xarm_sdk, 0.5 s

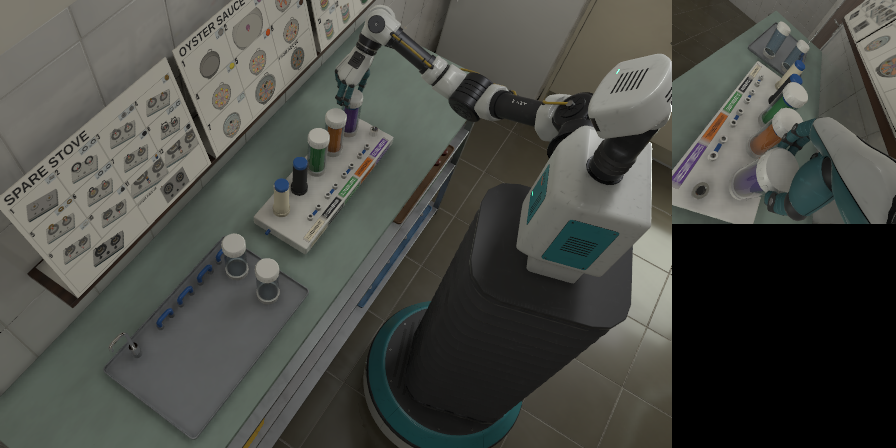R 536 -395 190, 0 -1 -100, 40 92 -1, 51, tips 14 13 124, 24 80 125, 6 80 125, -10 40 61, -21 40 56. Base. Camera 353 784 1485, 8 -51 -86, -96 -27 8
arm.set_servo_cartesian([535.9, -395.4, 189.9, -179.5, 0.1, 156.3])
arm.set_gripper_position(455)
arm.move_thumb(14.5, 13.5, 124.2)
arm.move_index(24.0, 80.0, 125.1)
arm.move_middle(6.0, 79.7, 125.1)
arm.move_ring(-9.7, 40.5, 61.1)
arm.move_little(-21.1, 39.5, 55.5)
base.move(0.0, 0.0, 0.0)

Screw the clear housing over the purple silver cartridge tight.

arm.set_servo_cartesian([534.5, -394.5, 189.7, -179.8, 0.2, 98.9])
arm.set_gripper_position(323)
arm.move_thumb(16.0, 26.7, 122.6)
arm.move_index(23.3, 72.9, 124.5)
arm.move_middle(5.9, 73.7, 124.2)
arm.move_ring(-9.6, 41.4, 56.6)
arm.move_little(-21.1, 40.7, 52.3)
base.move(-0.1, -0.2, 0.0)
